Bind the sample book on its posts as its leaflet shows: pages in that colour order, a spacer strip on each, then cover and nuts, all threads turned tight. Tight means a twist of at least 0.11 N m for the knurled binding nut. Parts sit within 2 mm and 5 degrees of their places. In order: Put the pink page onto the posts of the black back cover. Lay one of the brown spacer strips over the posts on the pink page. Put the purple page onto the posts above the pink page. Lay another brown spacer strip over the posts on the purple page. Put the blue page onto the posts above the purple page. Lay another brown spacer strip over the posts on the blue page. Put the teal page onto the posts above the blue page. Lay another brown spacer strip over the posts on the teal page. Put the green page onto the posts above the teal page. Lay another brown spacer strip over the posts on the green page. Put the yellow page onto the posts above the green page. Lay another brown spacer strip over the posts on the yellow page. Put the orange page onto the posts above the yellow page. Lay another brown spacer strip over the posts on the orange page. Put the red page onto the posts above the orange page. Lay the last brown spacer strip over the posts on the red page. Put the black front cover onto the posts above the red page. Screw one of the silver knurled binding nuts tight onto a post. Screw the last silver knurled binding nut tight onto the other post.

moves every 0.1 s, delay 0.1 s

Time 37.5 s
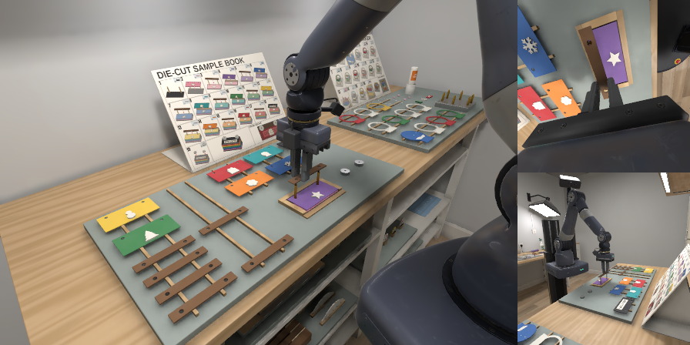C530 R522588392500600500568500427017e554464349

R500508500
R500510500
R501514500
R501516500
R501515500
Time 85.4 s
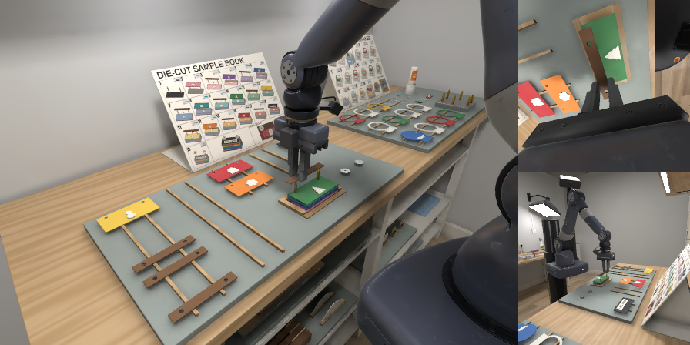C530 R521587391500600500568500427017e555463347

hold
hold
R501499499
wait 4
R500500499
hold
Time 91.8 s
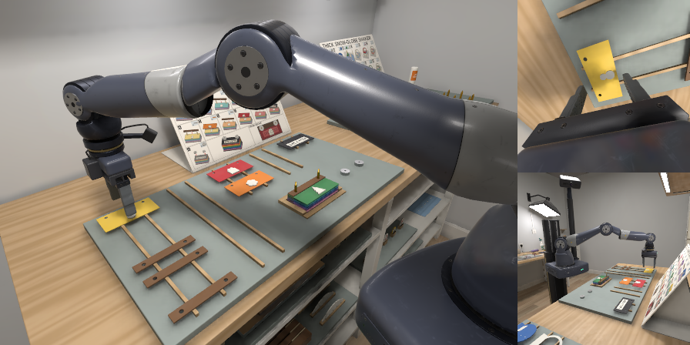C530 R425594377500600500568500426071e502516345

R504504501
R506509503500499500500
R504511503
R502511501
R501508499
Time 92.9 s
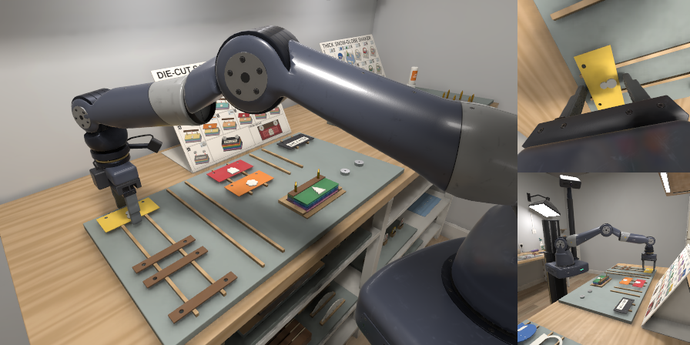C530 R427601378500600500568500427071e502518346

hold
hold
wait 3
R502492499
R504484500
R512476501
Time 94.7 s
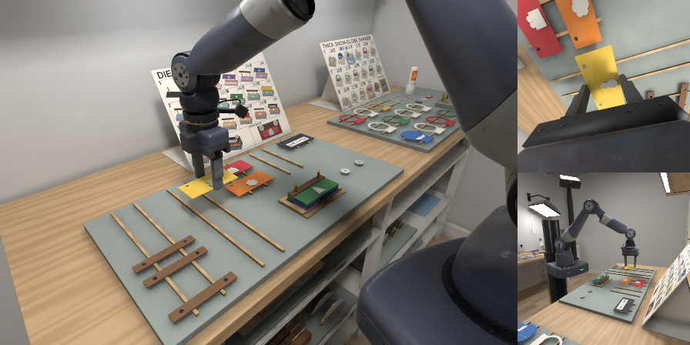C530 R472585385500600500568500427057e529477347

R556499508
R555499508
R555500509
R556500509
R555499509
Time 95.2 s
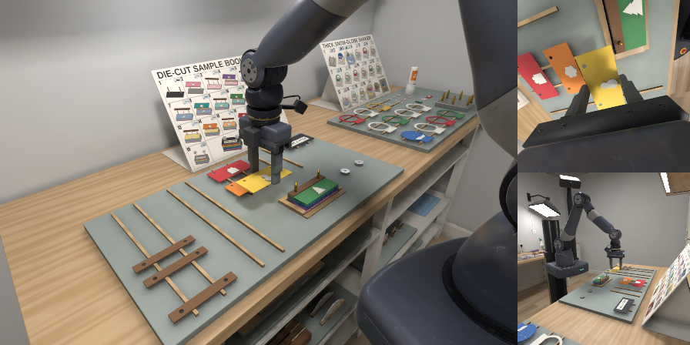C530 R505585390500600500568500427057e545467347

R550500508
R544503507
R533503505
R523502504
R514502502
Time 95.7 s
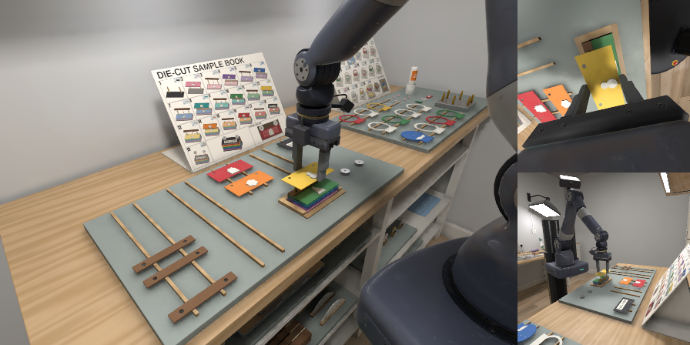C530 R528586393500600500568500427057e558463348

R508502501
R503500500
hold
R501499500
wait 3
R500500500
hold
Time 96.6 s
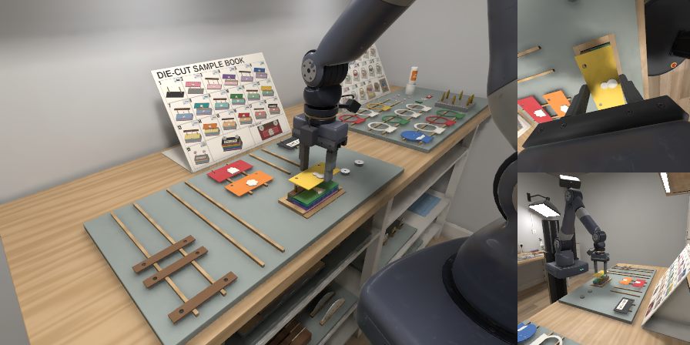C530 R531587394500600500568500427057e559462348

hold
hold
R501502499
R501504499
R500505500
R500506500
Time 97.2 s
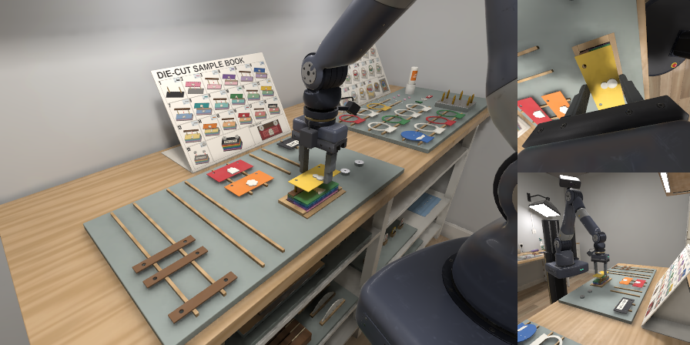C530 R531588393500600500568500427057e559463349

R501508500
R501509499
R501510499
R501509500
R501507500
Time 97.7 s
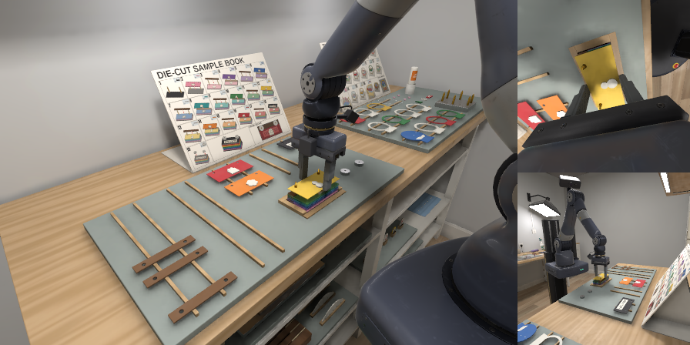C530 R531593393500600500568500427057e557465352

R500504500501500500510
hold
R501500499
hold
hold
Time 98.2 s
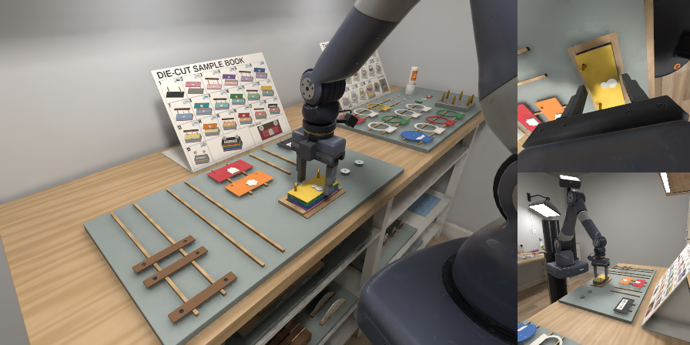C530 R531595393500600500568500427067e556466353

hold
R501495500
R501490500
R501484500
R499480498500500500462
R489483490
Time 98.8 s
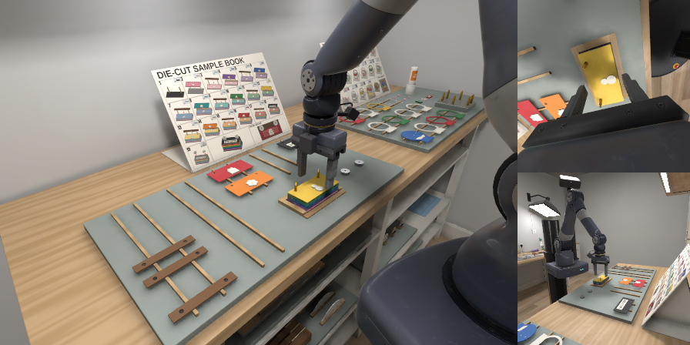C530 R531591394500600500568500427067e557464351

R477489480
R467494472
R462497468
R460500467499500501500
R460503466
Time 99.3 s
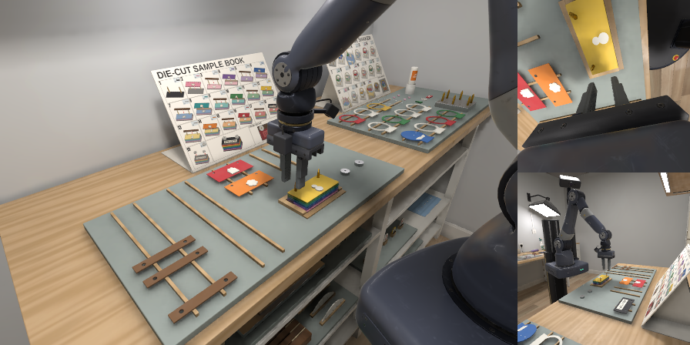C530 R515586381501600501568500427029e553462342

R459505466
R460506466
R460506466
R461506467
R460506467
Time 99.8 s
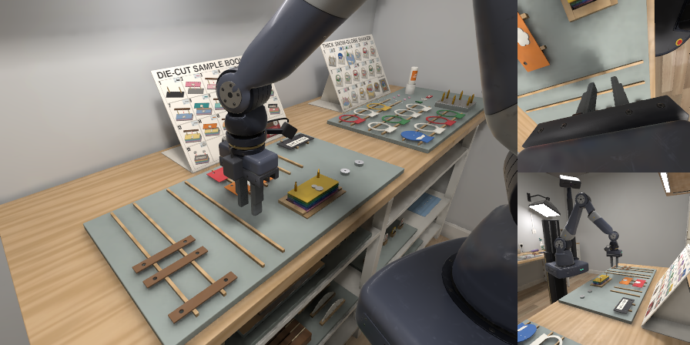C530 R492589363500600500568500427029e541465336

R460506467
R460506467
R462506468
R465505470
R470504474
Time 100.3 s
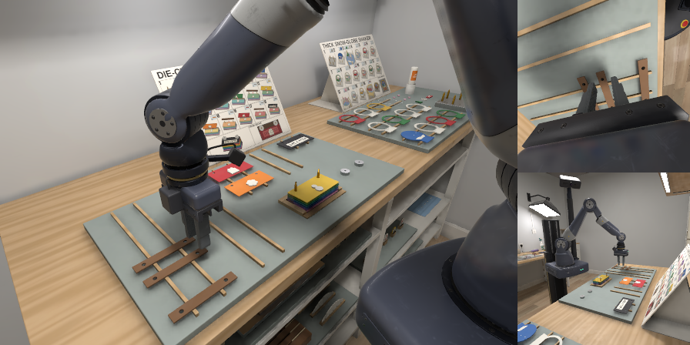C530 R472592347500600500568500427029e527472329

R477503480
R484502486
R490501492
R495500496
R499500498500501500500
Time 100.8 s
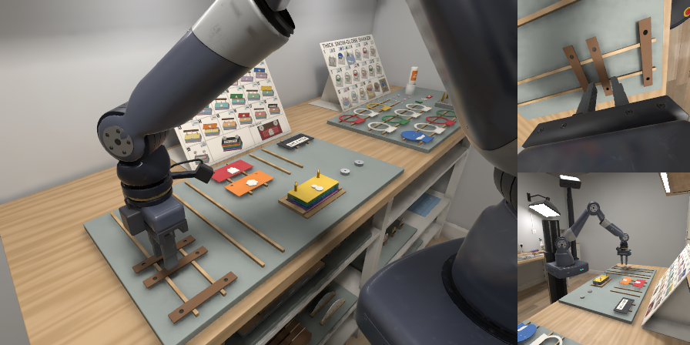C530 R459594337500600500568500427029e520477324

R500500499
hold
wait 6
R499504497
R496510495500499500500
R497512496
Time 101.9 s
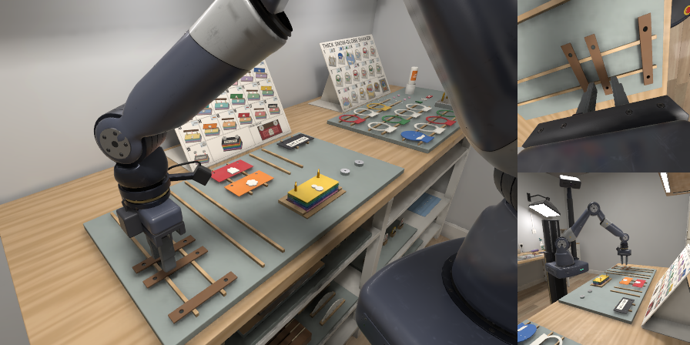C530 R458595336500600500567500426029e519478324

R500511498
R501508500
R501505500
hold
hold
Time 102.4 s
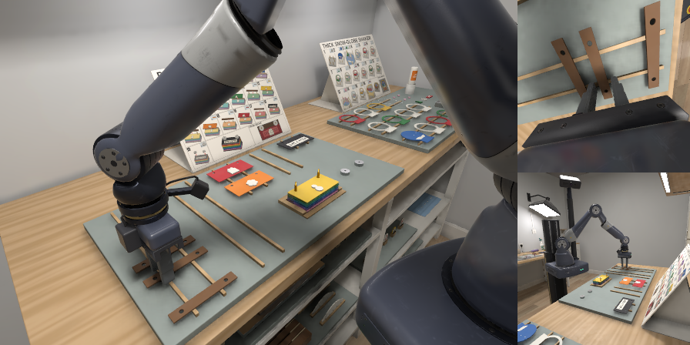C530 R457600335500600500568500427029e516481324

R501499500500500501484
hold
hold
hold
hold
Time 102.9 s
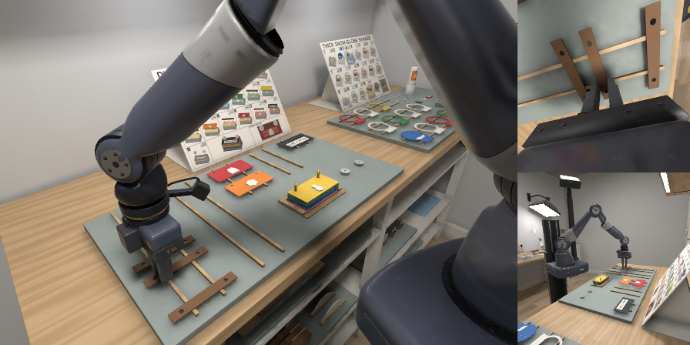C530 R457601335500600500568500427017e516481324

hold
R501493500
R502486501
R508478507
R516474513
R525474522
R533479529
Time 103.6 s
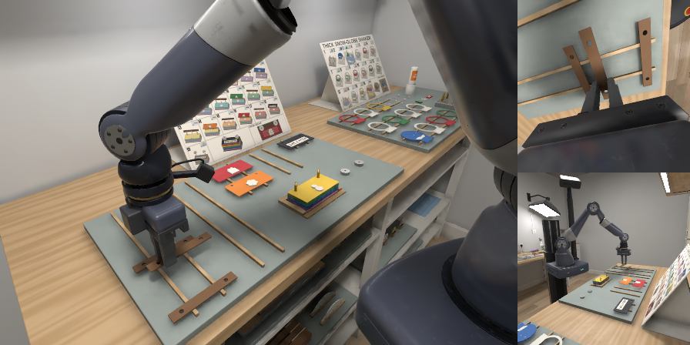C530 R460594337499600500568501427017e522475325

R537486533500500499500
R539491535
R539496535
R539499535
R539500535
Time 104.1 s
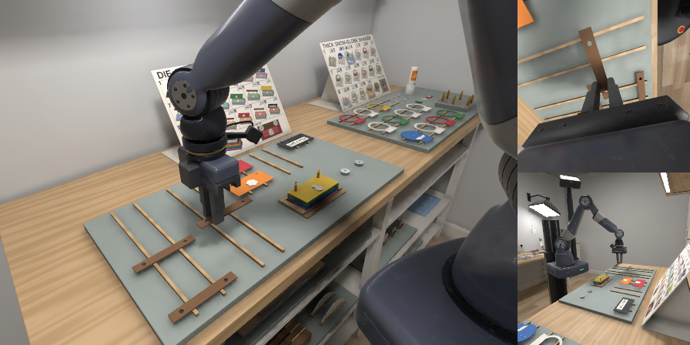C530 R480585355500600500568500427017e536467331

R539499535
R539499535
R539500536
R539500536
R539500534
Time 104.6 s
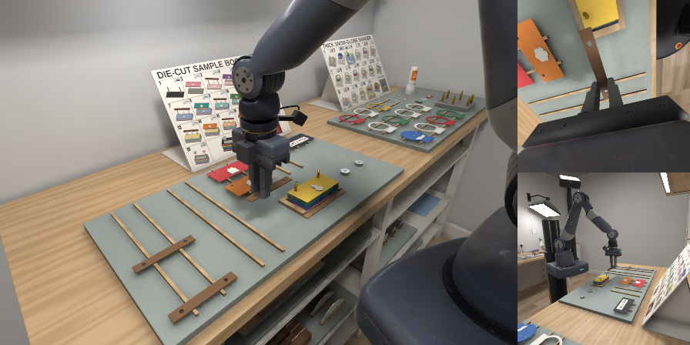C530 R500585373500600500568500427017e546463340

R536501531
R531502527
R523503521
R516503515
R510502508
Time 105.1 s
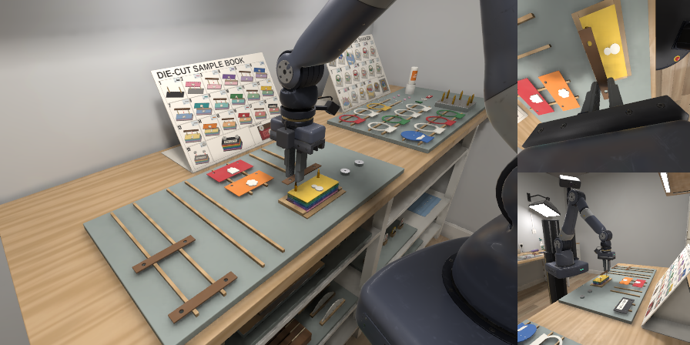C530 R519586390500600500568500427017e554463347

R506500504
R503500501
hold
hold
hold
R501499500
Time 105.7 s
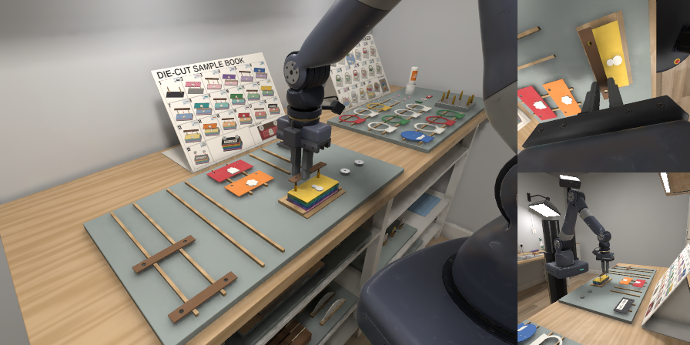C530 R522587393500600500568500427017e555464348

hold
R501501500
R501503500
R501505499
R501506499
R500507500
R500508500
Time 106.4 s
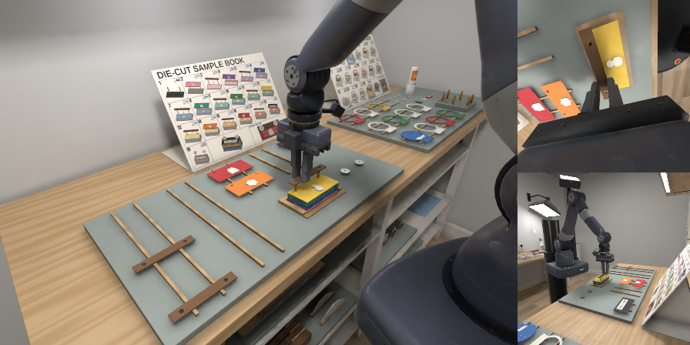C530 R522589392500600500568500427017e554465350

R501509500
R502510499
R502512500
R501507500500500500510
R501501500500500500508
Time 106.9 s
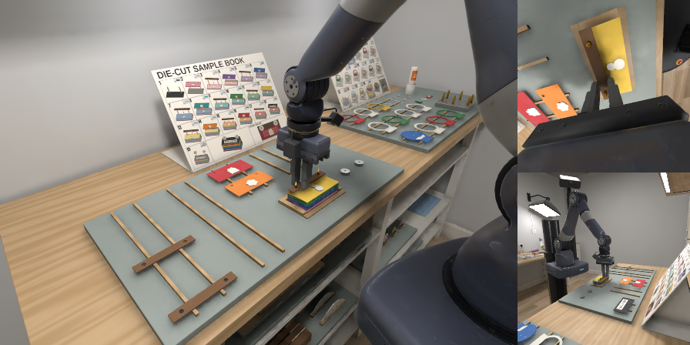C530 R522594392500600500568500427017e552467352

hold
hold
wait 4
R500500499
hold
hold
